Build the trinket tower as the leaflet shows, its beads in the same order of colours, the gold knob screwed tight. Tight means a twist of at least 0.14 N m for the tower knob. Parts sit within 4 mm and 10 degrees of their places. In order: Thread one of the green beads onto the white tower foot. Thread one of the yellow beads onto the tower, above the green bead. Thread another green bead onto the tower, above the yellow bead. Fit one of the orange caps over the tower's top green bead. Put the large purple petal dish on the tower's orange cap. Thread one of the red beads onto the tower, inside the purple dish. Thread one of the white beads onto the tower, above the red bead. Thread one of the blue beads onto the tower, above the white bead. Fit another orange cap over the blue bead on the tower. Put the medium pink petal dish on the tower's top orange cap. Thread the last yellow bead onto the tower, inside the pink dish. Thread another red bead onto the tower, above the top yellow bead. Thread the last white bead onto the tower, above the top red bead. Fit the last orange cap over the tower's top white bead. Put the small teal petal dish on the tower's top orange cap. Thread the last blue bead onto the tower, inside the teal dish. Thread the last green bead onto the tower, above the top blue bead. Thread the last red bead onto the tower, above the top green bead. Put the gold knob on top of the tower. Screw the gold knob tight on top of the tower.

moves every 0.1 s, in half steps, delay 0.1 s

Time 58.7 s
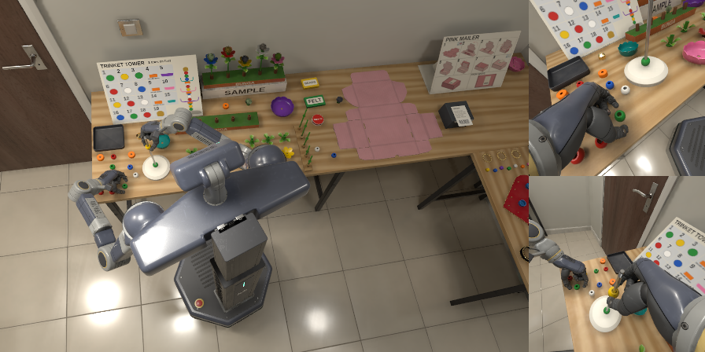C566 R408874435477591464417500555010t516527625i516561626m506544568r490541561l479541554e509870424 L377918410542591497493500400025t515481624i515426625m507456574r490460566l479461559e395869322

R501598499 Lt499499500
R501598499e525520469
R503594500
R503578500
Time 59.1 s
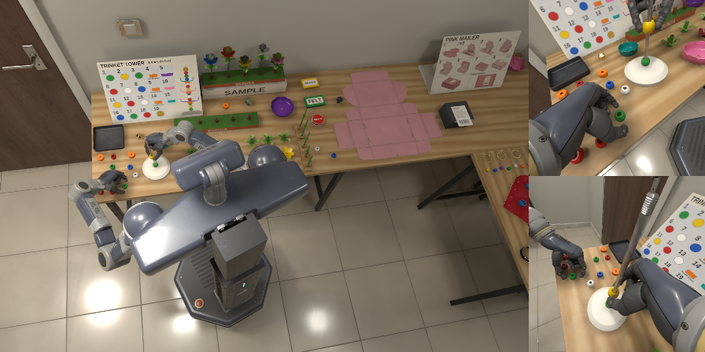C566 R409896435477591464417500555010t516527625i516561626m506544568r490541561l479541554e514875416 L377918410542591497493500400025t515481624i515426625m507456574r490460566l479461559e395869322

R503556500 Li501500501
R501528499
hold
hold
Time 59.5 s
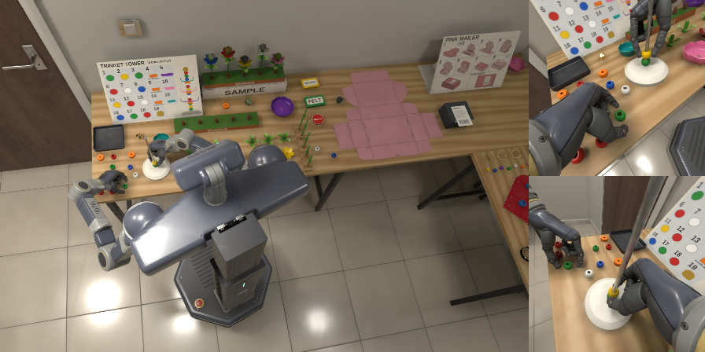C566 R409906435477591465417500555010t516527625i516561626m506544568r490541561l479541554e515876414 L377918410542591497494500400024t515480624i516426626m507456574r490460566l479461559e395869322

Lt498500500i499499500
Rt501504499i500496499 Lt499496500i499506499
Rt500501500i500499500 Lt500495500i500507499
Rt500499500i500501500
Rt500498500i500502500 Lt500494500i500505500
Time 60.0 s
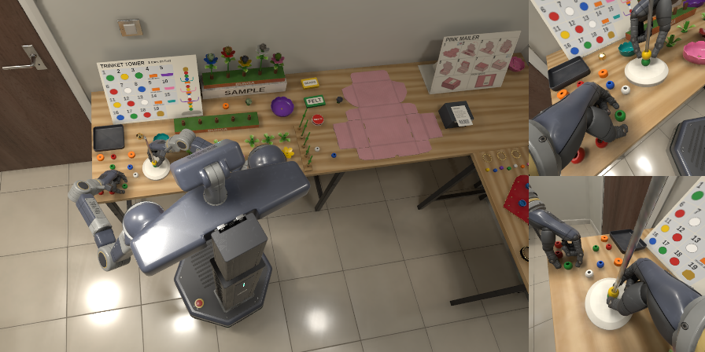C566 R409906435477591465417500555011t516527625i516562626m506544568r490541561l479541554e515876414 L377918410542591497494500400020t515479625i515431625m507456574r490460566l479461559e394869322

Rt500497500i500503500 Li500504500
Rt500496500i500504500 Lt499494499i500504500
Rt500489500i500513500m500500502r500500502l500500502 Lt499493499i500505500
Rt499492500i499513500m500499503r500499503 Li500504500
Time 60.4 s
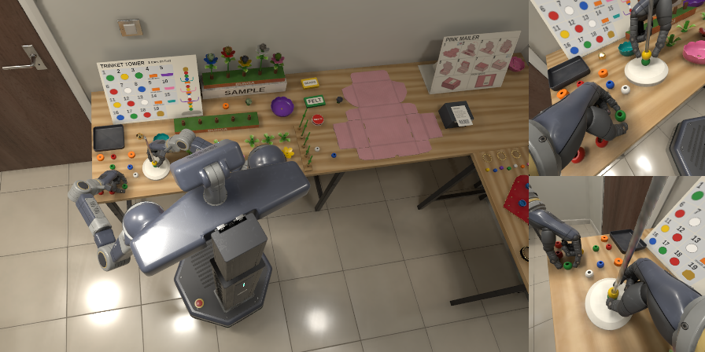C566 R409906435477591465417500555020t516521625i516568626m506544569r490541561l479541555e515876414 L377918410542591497493499400012t516474624i515437625m507456574r490460566l479461559e394869322

Rm500499504 Lt499500500i500501500
Rt499499500m500500504r500500502l500500502 Lt500496499i501504499m500500499
Rr500500502 Lt500493499i501507498m500500497r500500497l500500498
Ll501500497
